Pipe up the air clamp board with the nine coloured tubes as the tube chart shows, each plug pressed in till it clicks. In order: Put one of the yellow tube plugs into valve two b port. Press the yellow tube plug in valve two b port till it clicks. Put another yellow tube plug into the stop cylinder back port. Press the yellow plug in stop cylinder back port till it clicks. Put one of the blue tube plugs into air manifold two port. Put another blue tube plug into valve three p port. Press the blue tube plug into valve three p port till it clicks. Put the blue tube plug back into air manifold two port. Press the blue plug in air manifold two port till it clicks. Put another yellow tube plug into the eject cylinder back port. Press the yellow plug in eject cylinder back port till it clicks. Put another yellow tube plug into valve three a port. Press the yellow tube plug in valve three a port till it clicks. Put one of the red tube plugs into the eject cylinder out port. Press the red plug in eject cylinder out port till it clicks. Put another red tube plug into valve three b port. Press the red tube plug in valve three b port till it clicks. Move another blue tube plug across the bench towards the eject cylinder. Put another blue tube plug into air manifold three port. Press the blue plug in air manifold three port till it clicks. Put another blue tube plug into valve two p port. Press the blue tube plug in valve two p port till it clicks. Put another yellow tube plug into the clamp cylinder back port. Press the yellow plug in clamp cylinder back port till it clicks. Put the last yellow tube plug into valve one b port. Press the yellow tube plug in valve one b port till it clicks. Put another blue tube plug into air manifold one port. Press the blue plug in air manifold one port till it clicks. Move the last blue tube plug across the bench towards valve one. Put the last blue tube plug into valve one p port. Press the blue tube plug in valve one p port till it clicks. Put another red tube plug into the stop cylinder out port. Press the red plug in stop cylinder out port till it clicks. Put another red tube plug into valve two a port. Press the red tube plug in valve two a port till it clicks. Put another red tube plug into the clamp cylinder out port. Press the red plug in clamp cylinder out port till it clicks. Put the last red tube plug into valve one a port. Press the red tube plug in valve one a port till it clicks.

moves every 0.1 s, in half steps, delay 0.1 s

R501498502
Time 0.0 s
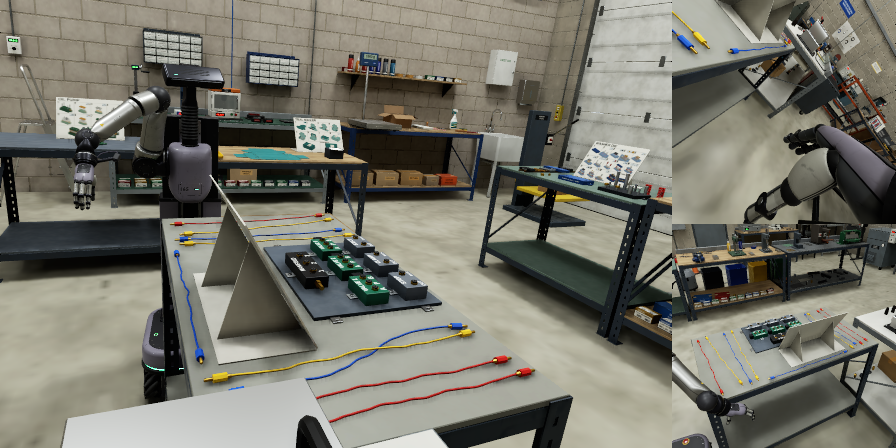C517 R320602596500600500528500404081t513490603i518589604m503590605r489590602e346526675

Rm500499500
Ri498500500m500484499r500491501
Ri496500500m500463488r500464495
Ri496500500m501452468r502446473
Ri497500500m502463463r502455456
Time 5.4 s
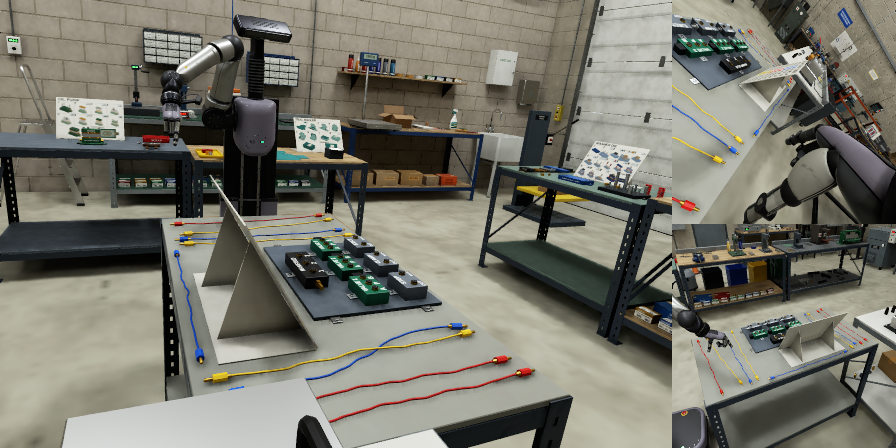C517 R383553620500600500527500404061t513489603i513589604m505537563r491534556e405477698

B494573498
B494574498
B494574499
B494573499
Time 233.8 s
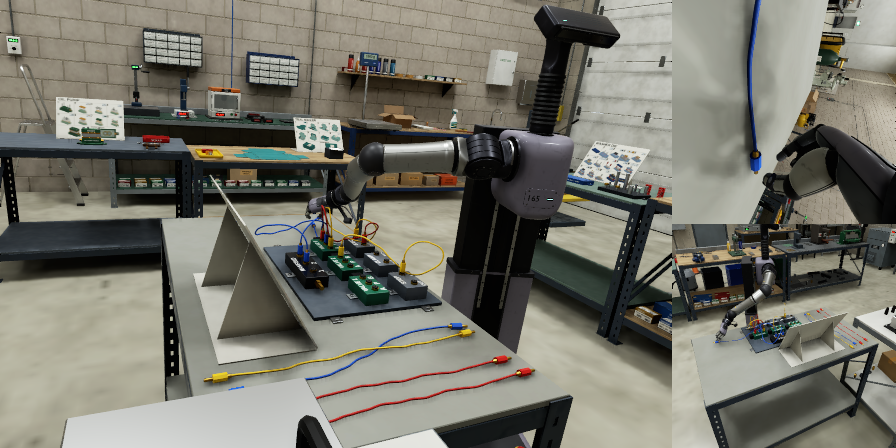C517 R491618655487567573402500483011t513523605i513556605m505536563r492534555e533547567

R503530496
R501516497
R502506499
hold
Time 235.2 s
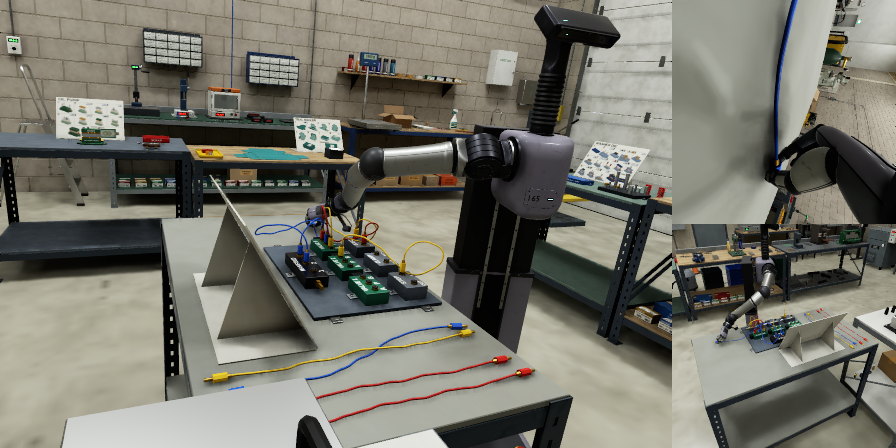C517 R491624656488567573401500484003t513528605i513552605m505536563r492534555e534550570

R503484496t501513495i502487495m500500497
R503462496t501513495m500500497r500500498
R502436499494502501500r500500498
R503420501486508499500m500500497r500500498
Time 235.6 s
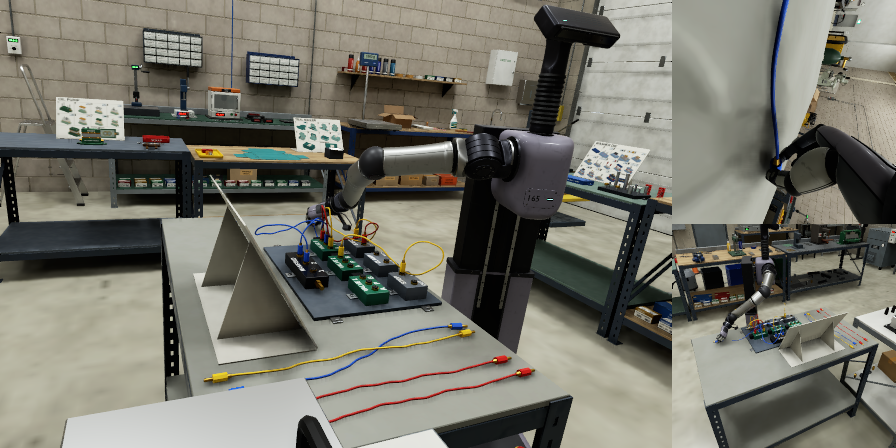C517 R491622655488567573401500483002t513529604i513551605m505537559r492534552e533549569

R501412502474514498500r500500498
R498410501466518495500m500500497r500500498
R500408500460522497500
R502406499455526497500m500500498r500501498
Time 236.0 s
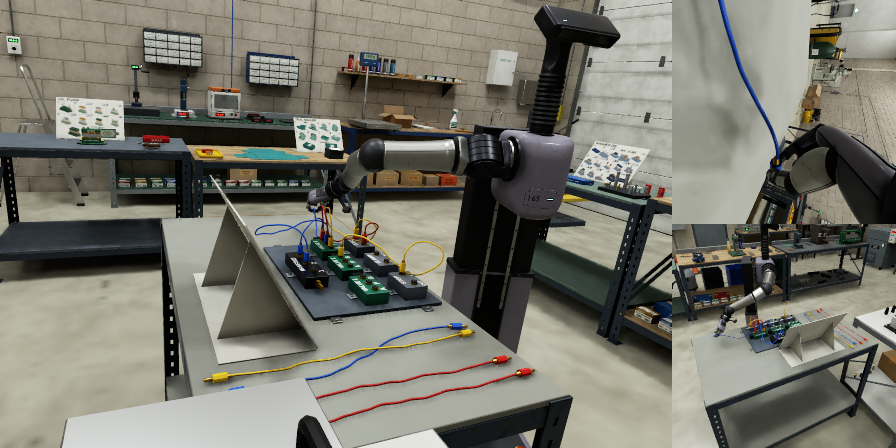C517 R491608656493576565401500489002t513529604i513551605m505537556r492534550e532544566

R507406487448532500500
R511408469440538502500m500501498
R518418445436544507500
R524434422433546511500r500501499
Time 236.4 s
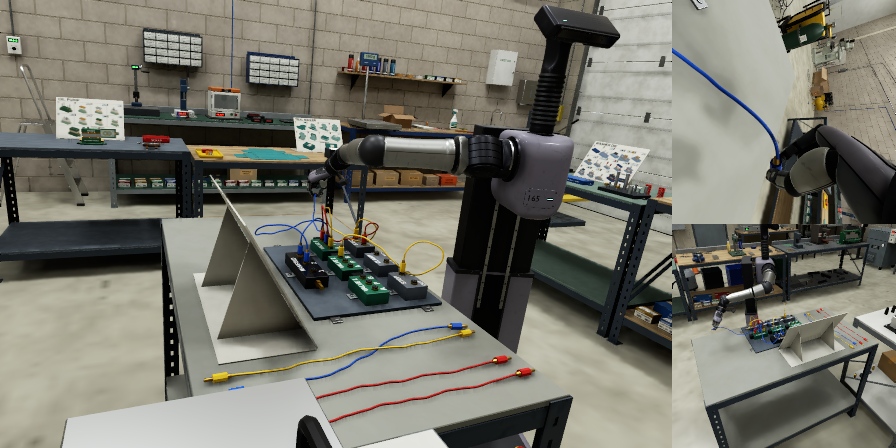C517 R492593653502591541400500506002t513529604i513551605m505537554r492535548e532541566

R527454406432548516500
R530474395434550521500e502466444
R533488392436554525500e505458436
R533496387441556529500e510446425
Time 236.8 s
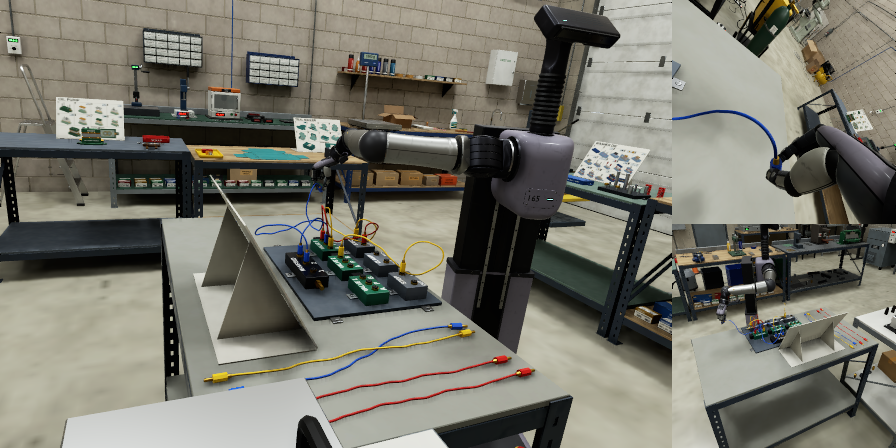C517 R496585638500600503406499534002t513529604i513551605m505538553r492536547e532536559

R533498387444558532500e518436418
R528498386451560535500
R519500383458562536500
R508502378463566538500
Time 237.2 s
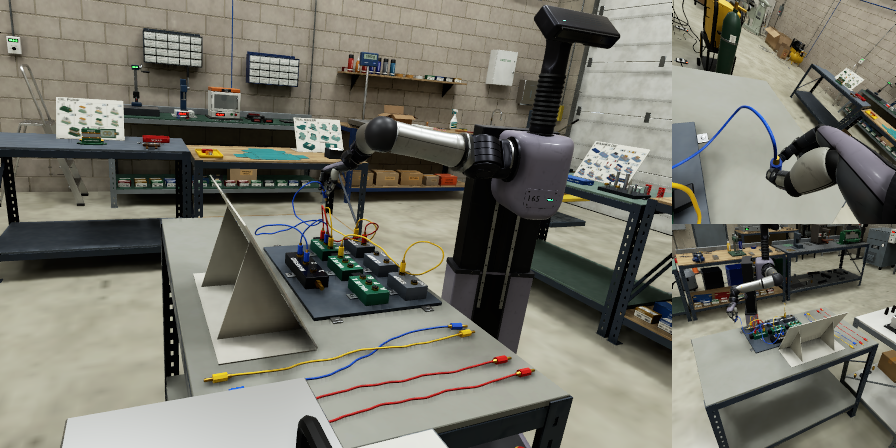C517 R500584618477594474423499563002t513529604i513551605m505538553r492536547e534526545

R500502368471568536500
R499500353478568532500
R506500341486564525500
R516500333492560518500
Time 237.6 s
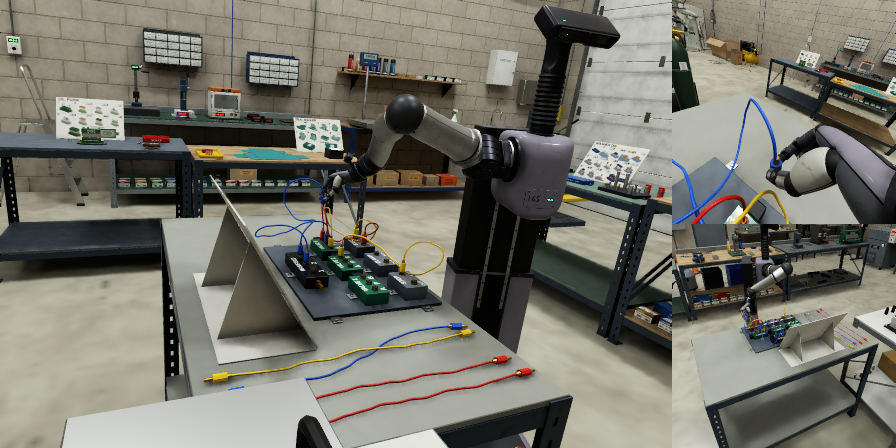C517 R499584597447580472453499588002t513529604i513551605m505538553r492536547e546512527

R529500333495556512500
R541502333497552506500
R562510345497548504500
R587520361498544501500
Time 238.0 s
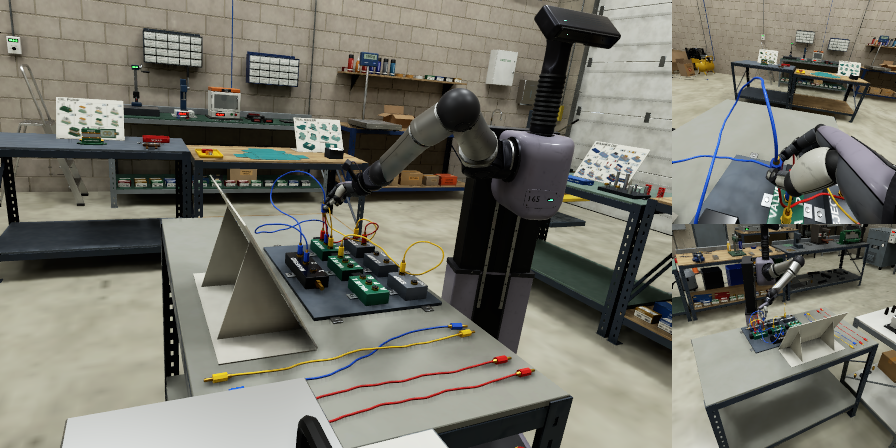C517 R502584569433574490485500599002t513529604i513551605m505538553r492536547e572508504

R593536389499538498500e644548451
R578554420500530496500e595548470
R551560450500520496500
R524556476
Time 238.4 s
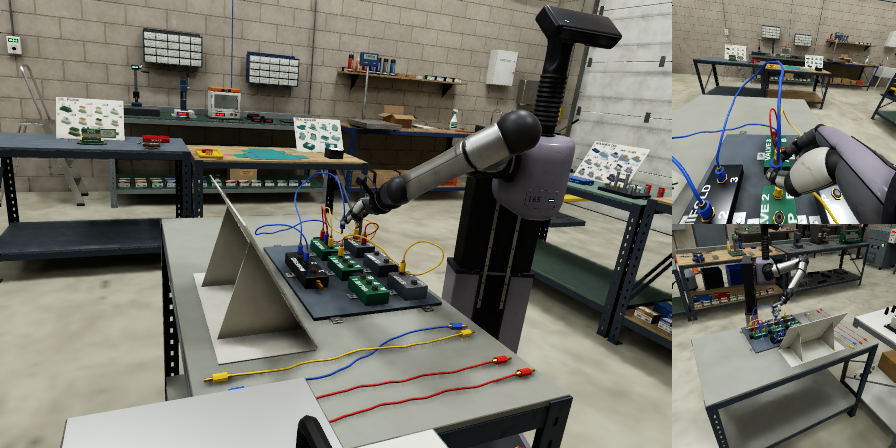C517 R516589549433574506509500600002t513529604i513551605m505538553r492536547e598517493

R509542491
R504526498500502500500
hold
R502504499
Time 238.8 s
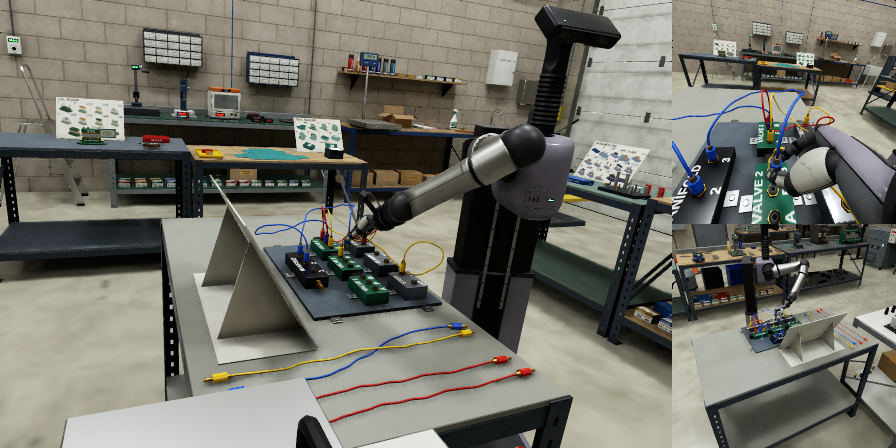C517 R519598546434574509514500599002t513529604i513551605m505538553r492536547e599523491

hold
hold
hold
hold
hold
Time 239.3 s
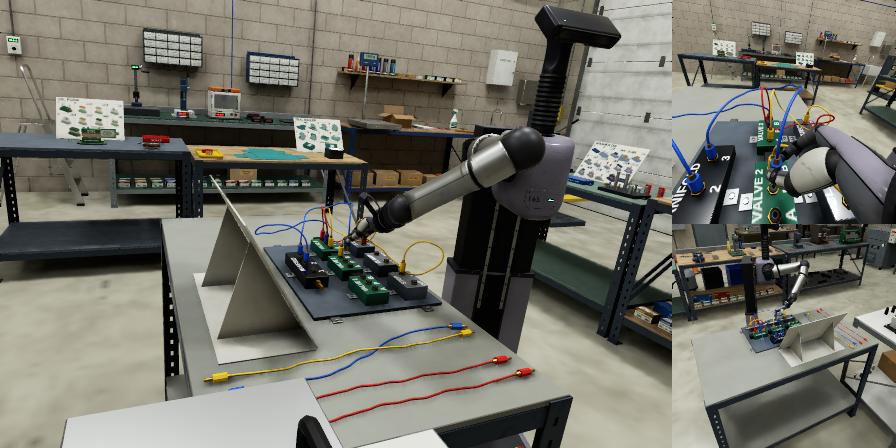C517 R519599546434574509514500599002t513529604i513551605m505538553r492536547e599524491

R502498504
hold
R502498504
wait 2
R500506504501500497500
R499516507503500496500
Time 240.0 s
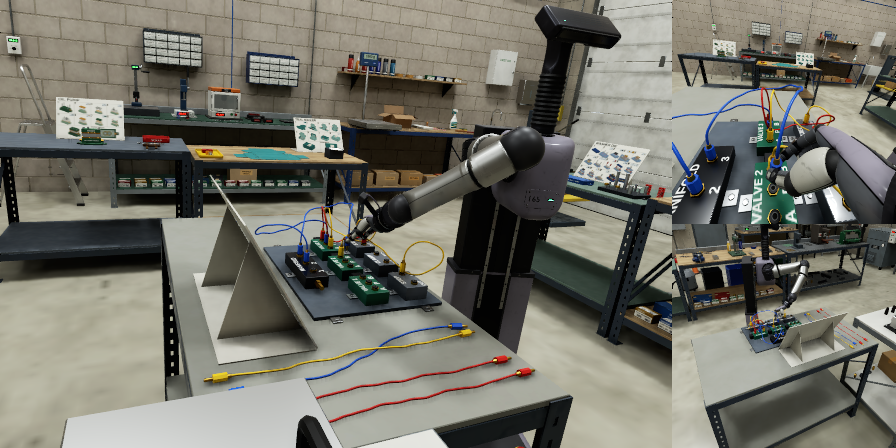C517 R519599546434574509514500599002t513529604i513551605m505538553r492536547e599524491

R499526507
R499530507
R502528504
R501524502e500530496
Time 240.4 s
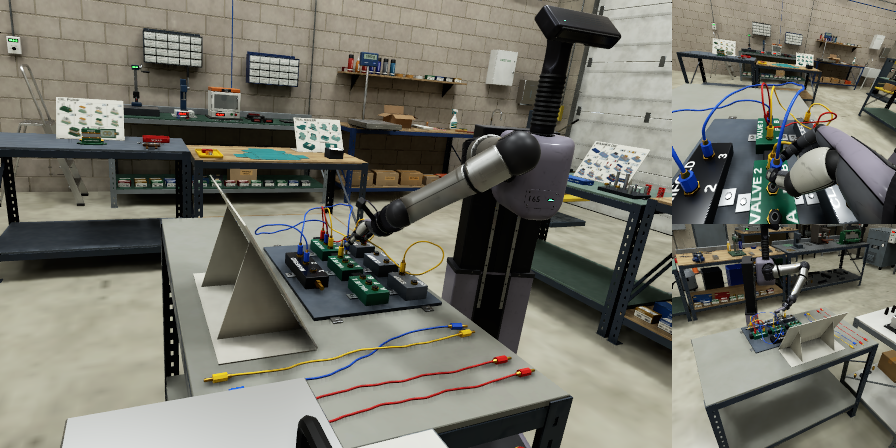C517 R518602547435575510514498599002t513529604i513551605m505538553r492536547e597527490

R503520501e503526496
R503516501e501520497
R502510499500500496500e489502501
R500504500499500489500
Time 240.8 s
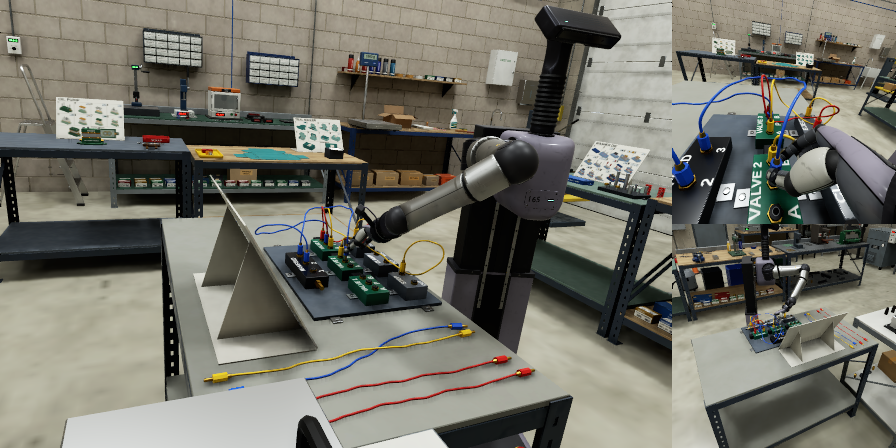C517 R518606548435575510514498599002t513529604i513551605m505538553r492536547e597531490

R498502501498500474500
R495498503495500460500
R492498502492500447500
R492498502492502443500
